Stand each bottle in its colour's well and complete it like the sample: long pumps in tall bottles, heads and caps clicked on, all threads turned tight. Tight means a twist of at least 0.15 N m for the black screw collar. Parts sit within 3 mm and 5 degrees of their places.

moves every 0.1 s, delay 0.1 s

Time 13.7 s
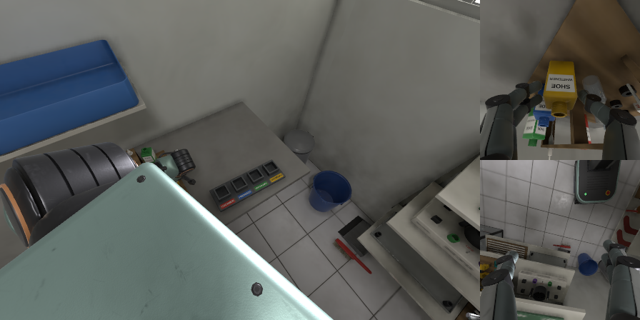C555 R630628230500600500423500564126t500425646i512574647m488574647e614570152 L427688355455587521459501409050t500534646i512467647m488467647e402605291 E540555

Lt500498499i500502499m500502499
Lt500492498i500506498m500506498
Lt500485496i500511497m500511497
Lt500482495i500513497m500513497
hold
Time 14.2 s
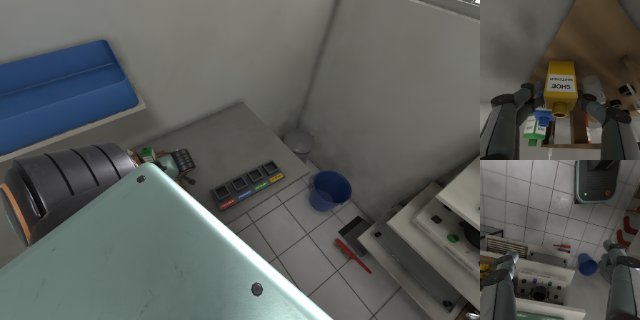C555 R630628230500600500423500564126t500425646i512574647m488574647e614570152 L427688355455587521459501409039t500529645i512473646m488473646e402605291 E540555

L501495499t500482494i500514496m500514496
L503486500499502500500
L514481503497506499500
L530482506495512497500
L545485508492519496500
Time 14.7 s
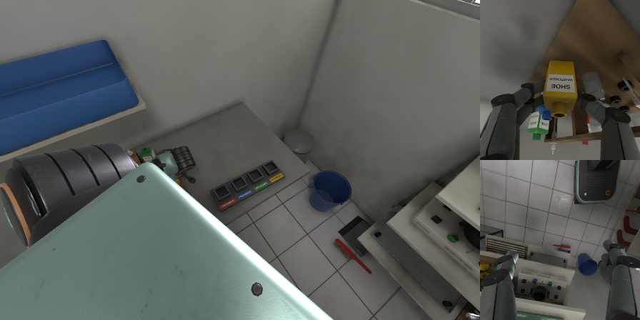C555 R630628230500600500423500564126t500425646i512574647m488574647e614570152 L430684355456587521456500410038t500528645i512473646m488473646e401603294 E540555

L553487510490525495500
L556490511490530494500
L557492511491534493500
L555493510492537493500
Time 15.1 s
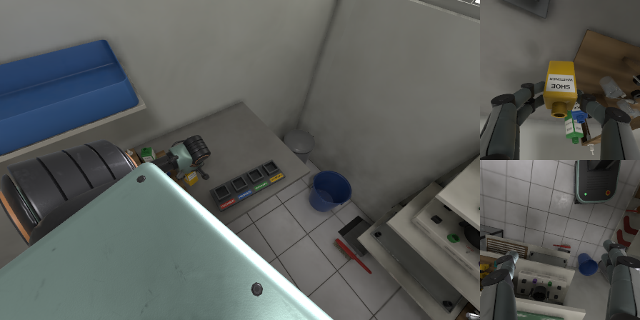C555 R630628230500600500423500564126t500425646i512574647m488574647e614570152 L451679360470593522428494431038t500528645i512473646m488473646e410611295 E540555

L555493510493540492500
L556493511496542492500
L555494511499542492500
L555494511501542493500
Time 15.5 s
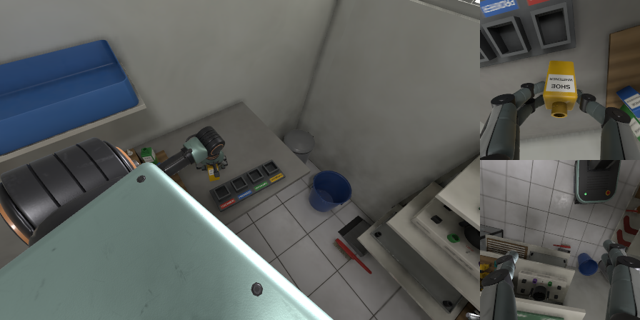C555 R630628230500600500423500564126t500425646i512574647m488574647e614570152 L475676364493597523402498480038t500528645i512473646m488473646e421619296 E540555

L556494511503543493500
L555495510506541493500
L555496510508539492500
L555497511509536493500
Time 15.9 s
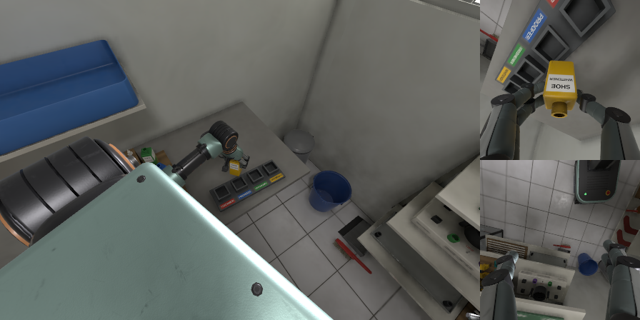C555 R630628230500600500423500564126t500425646i512574647m488574647e613570152 L499674369517596524408507539038t500528645i512473646m488473646e435624297 E540555

L555498511511533494500
L554500510511528494500
L549503509509522495500
L536506507507515497500
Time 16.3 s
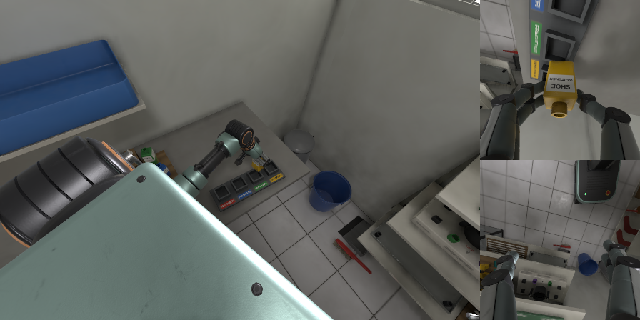C555 R630628230500600500423500564126t500425646i512574647m488574647e613570152 L520674373535591524434506575038t500528645i512473646m488473646e451627299 E540555

L523510504505510498500
L508509501503505499500
L501504500
L499500500
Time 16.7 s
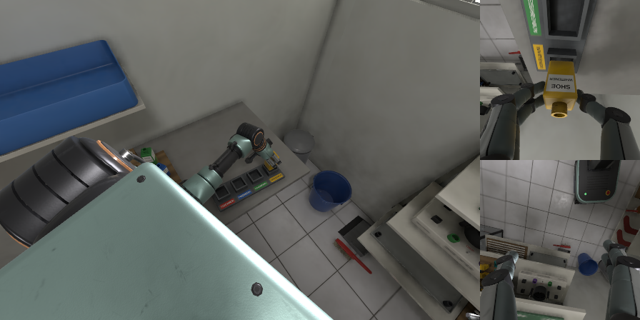C555 R630628230500600500423500564126t500425646i512574647m488574647e613569152 L534678376543587523451501587038t500528645i512473646m488473646e460627299 E540555

hold
hold
L499500500
L499501500
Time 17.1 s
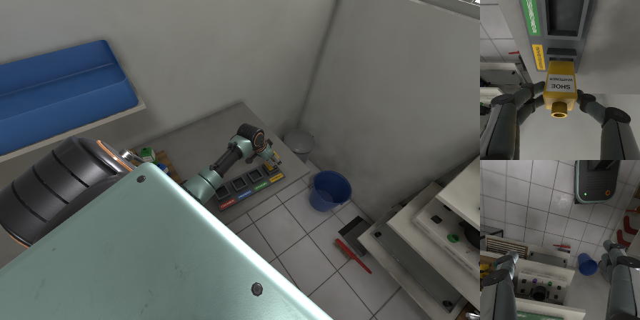C555 R630628230500600500423500564126t500425646i512574647m488574647e613569152 L535678376544587524451501587038t500528645i512473646m488473646e460627299 E540555

L500503500499499499500
L500504500
L499505499500500500500
L498505499
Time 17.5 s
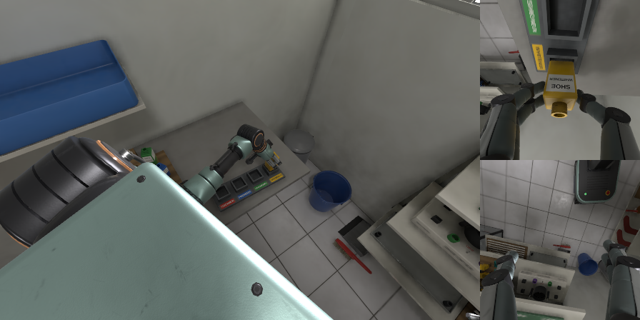C555 R630628230500600500423500564126t500425646i512574647m488574647e613569152 L535679376544587523450502587038t500528645i512473646m488473646e461627300 E540555

L498505499
L499505500
L499506500
L499505500
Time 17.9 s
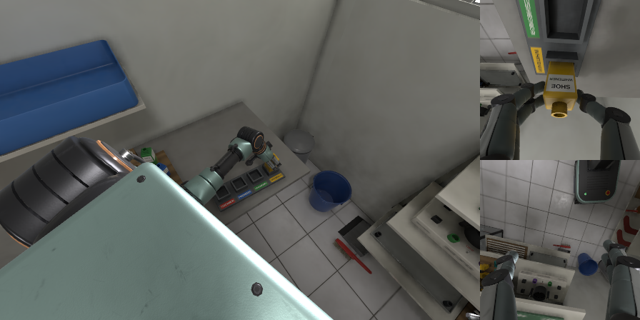C555 R630628230500600500423500564126t500425646i512574647m488574647e613569152 L535681376544587524450502587038t500528645i512473646m488473646e461627299 E540555

L499505500
L499505500
L499505499
L499505499
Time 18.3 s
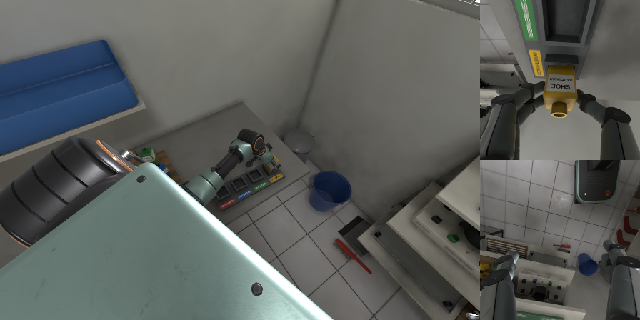C555 R630628230500600500423500564126t500425646i512574647m488574647e613569152 L535684376544587523450502587038t500528645i512473646m488473646e461627299 E540555

L498505499
L498505500
L499504500
hold
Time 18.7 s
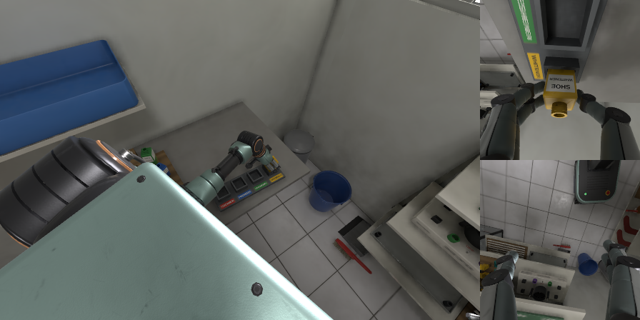C555 R630628230500600500423500564126t500425646i512574647m488574647e613569152 L535687376544587524450502587038t500528645i512473646m488473646e462627299 E540555

L499499500
hold
hold
hold
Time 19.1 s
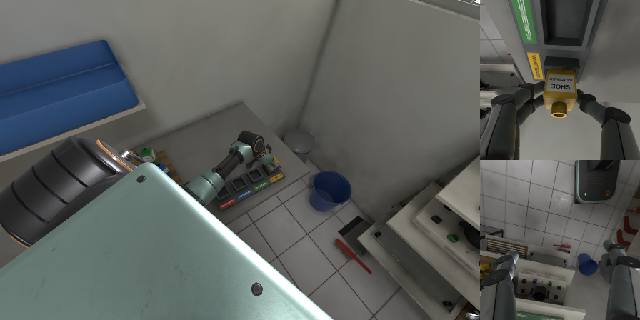C555 R630628230500600500423500564126t500425646i512574647m488574647e613570152 L535687377544587524450502587038t500528645i512473646m488473646e462627299 E540555

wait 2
Lt500490497i500508498m500508498
L498500499500501500500t500499500i500501500m500501500
Lt500501500i500499500m500499500
L498498499500500500500t500502500i500497500m500497500
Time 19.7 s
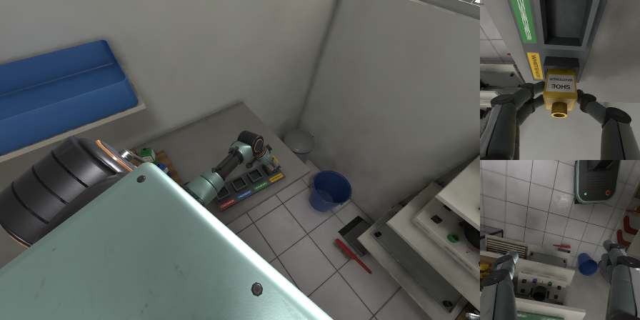C555 R630628230500600500423500564126t500425646i512574647m488574647e613569152 L535687376544587523451501587040t500529645i512472646m488472646e462627299 E540555

L494489497t500503500i500496500m500496500
L488479495500499499500t500507500i500493500m500493500
L484475494499498500500i500494500m500494500
L480478494497496500500t500505500
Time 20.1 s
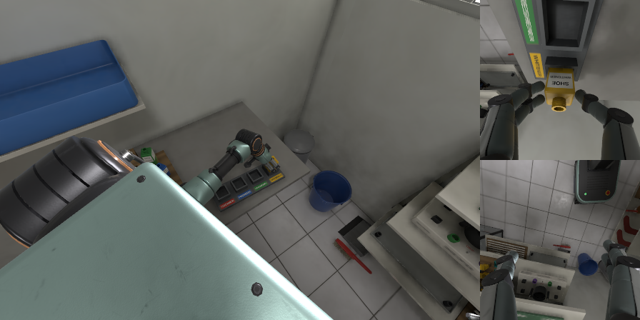C555 R630628229500600500423500564126t500425646i512574647m488574647e613569152 L533684375544587523451501587046t500532645i512469647m488469647e458627298 E540555

L468486498494490502500
L456494502490484503500
L448499506487477505500i500499500m500499500
L442500508485470507500
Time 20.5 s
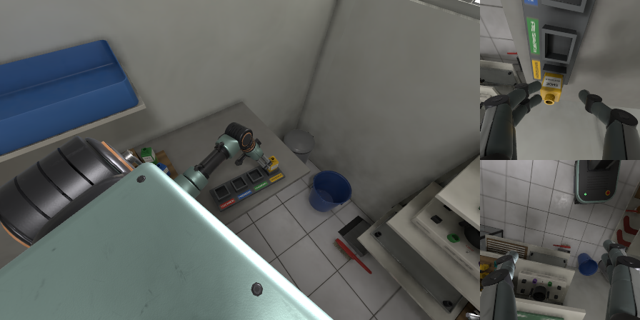C555 R630628230500600500423500564126t500425646i512574647m488574647e613569152 L520677374538590522439507579057t500538645i512464646m488464647e448626299 E540555

L441501507485465508500
L441500507486461510500
L442500507487458511500
L441499508489454513500
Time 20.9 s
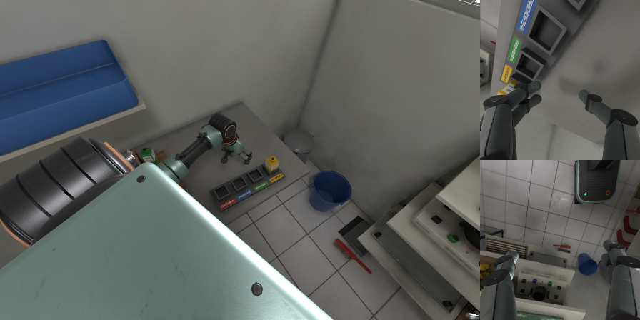C555 R630628229500600500423500564126t500425646i512574647m488574647e614570152 L499677376522596517412512546057t500538645i512463646m488463646e435621305 E540555

L441499508492452514500
L442498507495452515500
L442497507499452517500
L443495508502452518500
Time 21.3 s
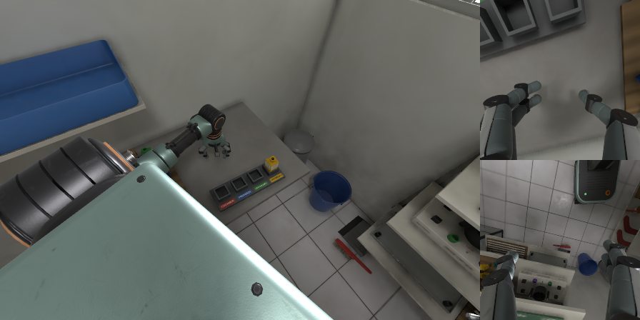C555 R630628230500600500423500564126t500425646i512574647m488574647e613570152 L474677380495600508402496481057t500538645i512463646m488463646e429616311 E540555

L442495508505453519500
L443495507508456519500
L442494507511458520500
L443493507513462519500
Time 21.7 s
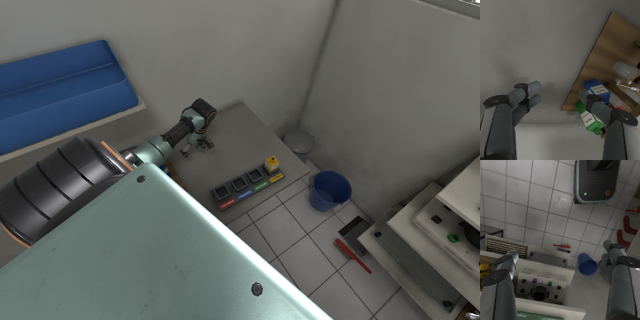C555 R630628230500600500423500564126t500425646i512574647m488574647e613570152 L446675383464593497446477419057t500538645i512463646m488463646e428612316 E540555

L442493506514466519500
L442493506514470518500
L446494505513475515500
L450496504512481512500
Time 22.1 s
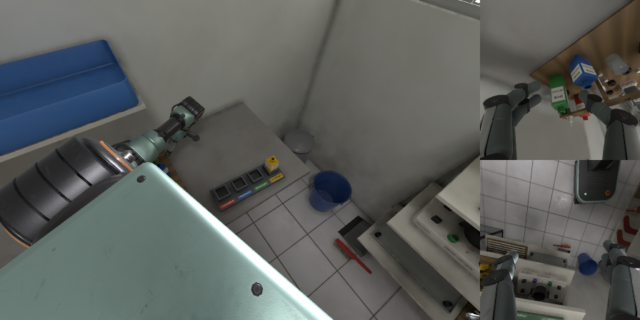C555 R630628230500600500423500564126t500425646i512574647m488574647e614569152 L422672386443582490498487401057t500538645i512463646m488463646e426608319 E540555

L462501501508488509500
L475505499505494505500
L489505499502498502500
hold
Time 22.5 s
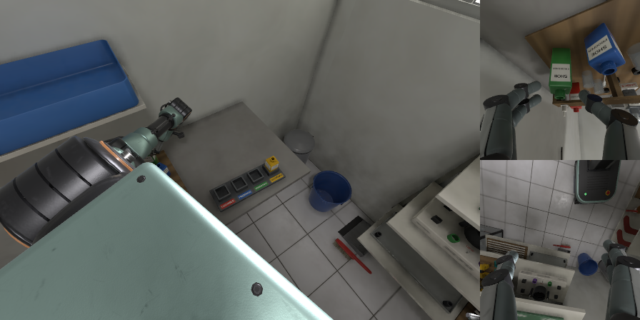C555 R630628229500600500423500564126t500425646i512574647m488574647e614570152 L406673387435575487520500402057t500538645i512463646m488463646e424606320 E540555

L500499499500500500500
L500499499
L499500499
L495505497
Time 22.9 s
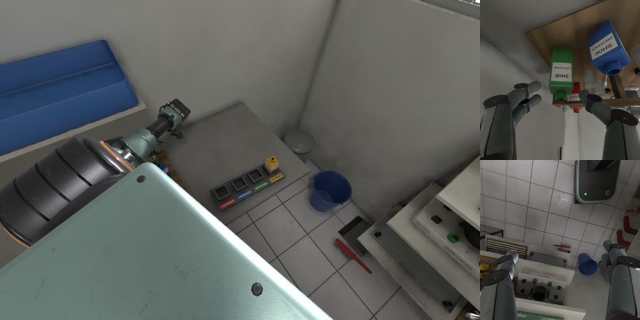C555 R630628229500600500423500564126t500425646i512574647m488574647e614570152 L405673387435575487520501402057t500538645i512463646m488463646e424606321 E540555

L491510495
L488513495500499500500
L487513496
L489512497
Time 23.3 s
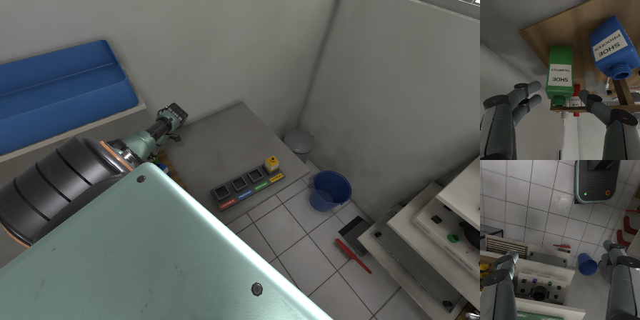C555 R630628230500600500423500564126t500425646i512574647m488574647e614570152 L401678385435574486521500402057t500538645i512463646m488463646e424606320 E540555

L491509497
L495505498
hold
hold
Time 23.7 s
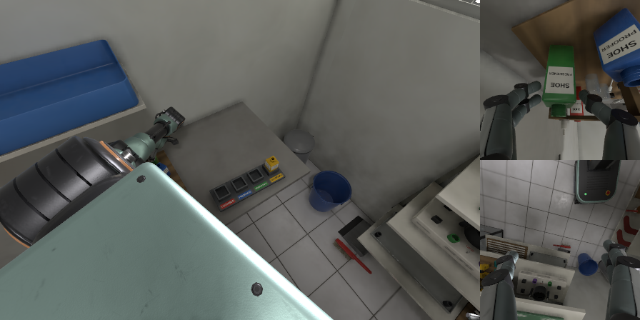C555 R630628229500600500423500564126t500425646i512574647m488574647e614570152 L398681384435575486521501402057t500538645i512463646m488463646e424607320 E540555

hold
Lt500492500i500508500m500508500
Lt500488500i500512500m500512500
Lt500488500i500512500m500512500
Lt500498500i500502500m500502500
Lt500493498i500505499m500505499
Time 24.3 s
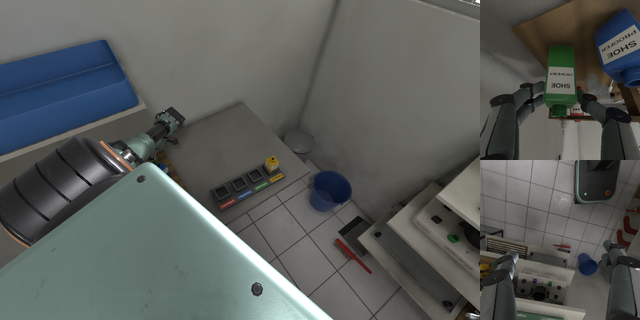C555 R630628229500600500423500564126t500425646i512574647m488574647e614570152 L398681385435575487521501402041t500530646i512472647m488472647e424607320 E540555

Lt500486495i500510497m500510497
Lt500483494i500512496m500512496
Lt500484495
L501494500500501500500t500483495i500514496m500514496
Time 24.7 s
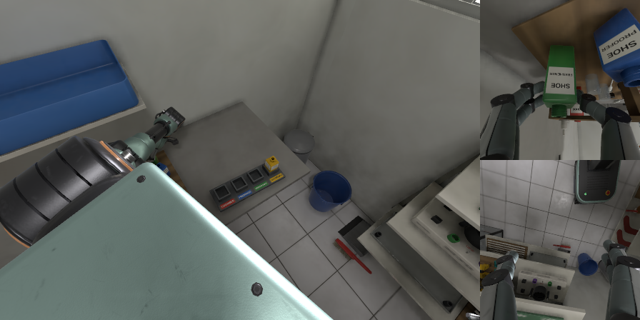C555 R630628229500600500423500564126t500425646i512574647m488574647e614570152 L398681385435575487521501402039t500528645i512472646m488472646e424607320 E540555

L503486503499502499500
L513484506497506496500i500514497
L530491509494511491500
L544497508491518487500
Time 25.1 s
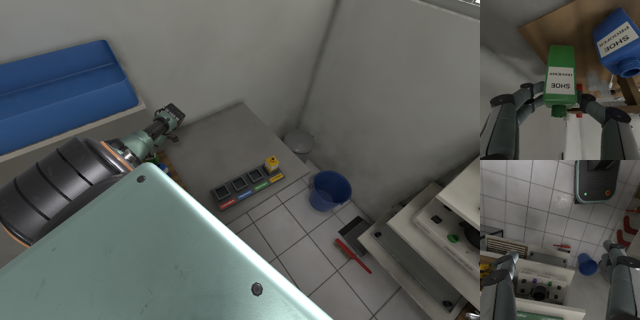C555 R630628229500600500423500564126t500425646i512574647m488574647e614570152 L401677386436576488517498401039t500528645i512472646m488472646e423606320 E540555

L553498506489524484500
L556498501488529482500
L557497498488534480500
L558496496490539479500
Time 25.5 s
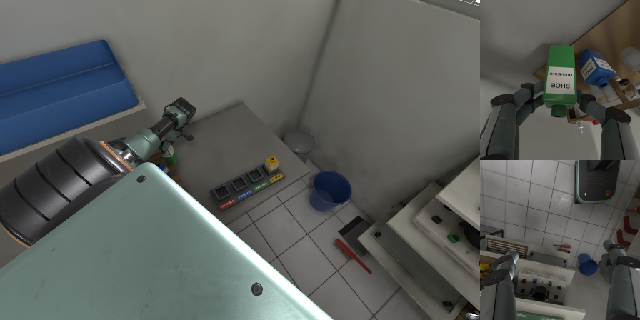C555 R630628229500600500423500564126t500425646i512574647m488574647e613570151 L421677389450587494483484403038t500528645i512472646m488472646e424607319 E540555

L559496494492544478500
L558496492495547479500
L558495491498548480500
L558495490502550481500
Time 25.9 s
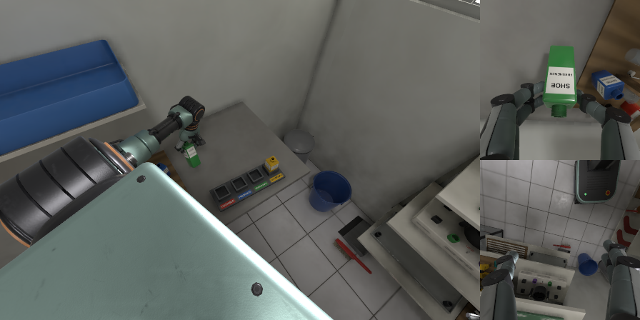C555 R630628229500600500423500564126t500425646i512574647m488574647e614570152 L444676388474596504433485427038t500528645i512472646m488472646e420607316 E540555

L556495489507549482500
L556495487511549484500
L556494485514548485500
L557493484517546487500
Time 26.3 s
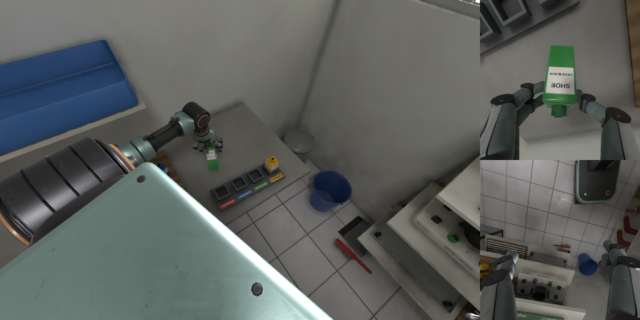C555 R630628229500600500423500564126t500425646i512574647m488574647e613570152 L468674384507598516401509490038t500528645i512472646m488472646e416608311 E540555

L557493483520543488500
L556493481522538490500
L552493480522532492500
L548493477520527494500
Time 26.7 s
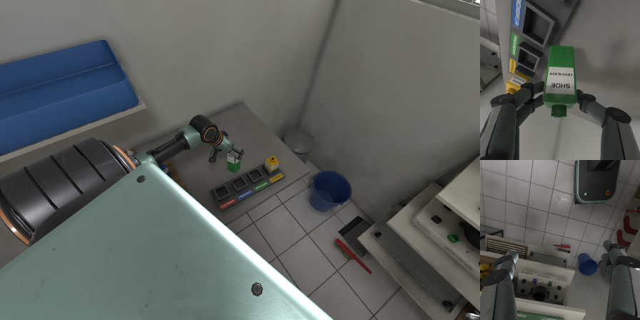C555 R630628229500600500423500564126t500425646i512574647m488574647e614570152 L496671377540587527422517560038t500528645i512472646m488472646e418614303 E540555

L543493476518522496500
L532498478514516497500
L518505483509510497500
L506508490504505498500
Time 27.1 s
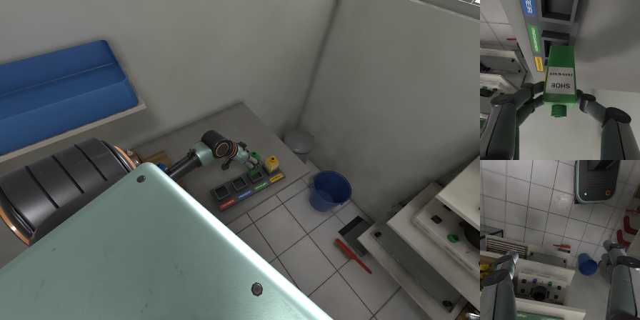C555 R630628230500600500423500564126t500425646i512574647m488574647e613570152 L515669368555577533447503585038t500528645i512472646m488472646e426622292 E540555

L501505496
hold
hold
hold
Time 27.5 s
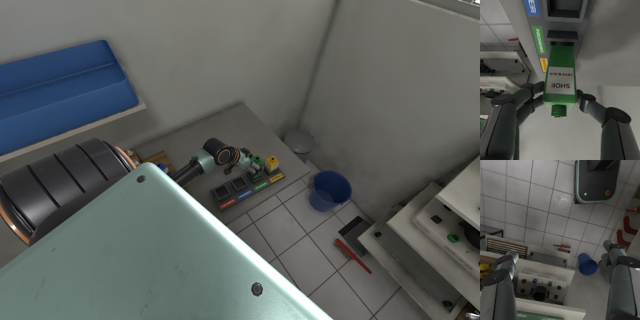C555 R630628230500600500423500564126t500425646i512574647m488574647e614570152 L517671366558574533450500587038t500528645i512472646m488472646e428624289 E540555

L498499500
L498501500500499500500
L498503500
L498504499
L498505499
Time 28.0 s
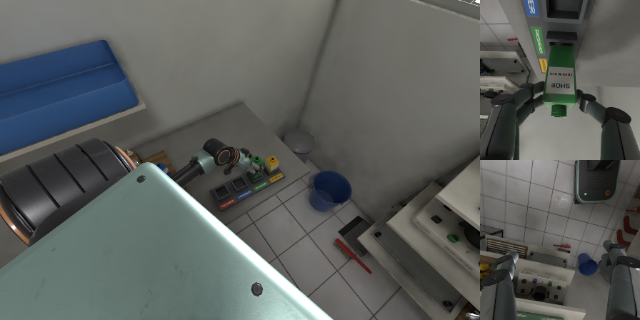C555 R630628230500600500423500564126t500425646i512574647m488574647e613570152 L516672366558574533450500586038t500528645i512472646m488472646e428624289 E540555

L499506499
L499506499
L499506500
L499505500
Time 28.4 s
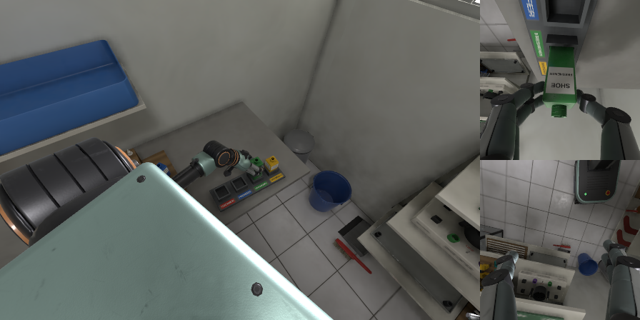C555 R630628230500600500423500564126t500425646i512574647m488574647e613570152 L516674366558574533450500586038t500528645i512472646m488472646e429624288 E540555

L499505500
L499505500
L499505500
L499505500
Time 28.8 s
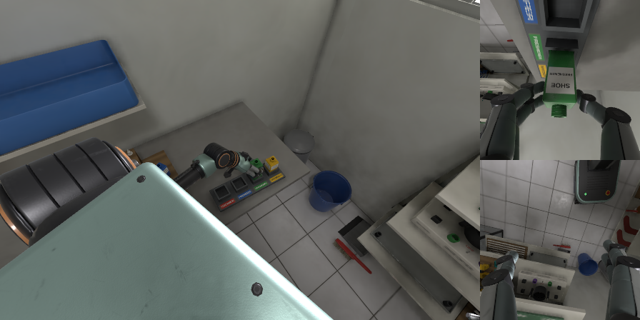C555 R630628230500600500423500564126t500425646i512574647m488574647e613570152 L516677366558575533450501586038t500528645i512472646m488472646e430625288 E540555

L499505500
L499505500
L498504500
hold
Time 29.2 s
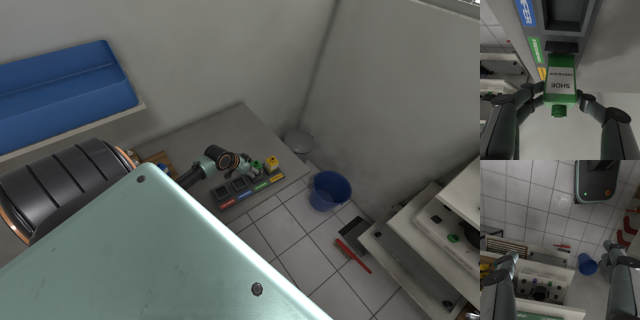C555 R630628230500600500423500564126t500425646i512574647m488574647e613570152 L516679366558574533450501586038t500528645i512472646m488472646e430625287 E540555

L498502499
hold
hold
L498500499t500490498i500509498m500508499
L499499499500501501500t500498500i500502500m500502500
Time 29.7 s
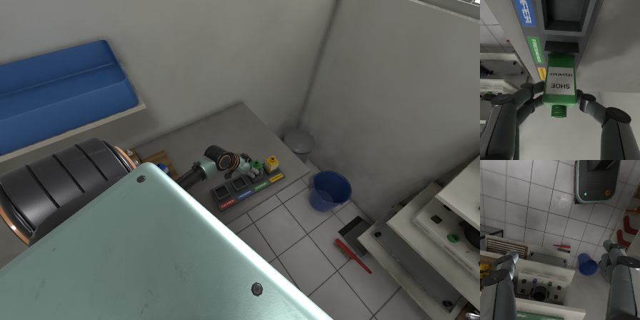C555 R630628230500600500423500564126t500425646i512574647m488574647e613570152 L517679366558574533450500586039t500528645i512472646m488472646e431625287 E540555

L499499499500500501500t500501500i500499500m500499500
L498498499t500502500i500497500m500498500
L492491496t500503500i500496500m500496500
L486482493t500505500i500495500m500495500
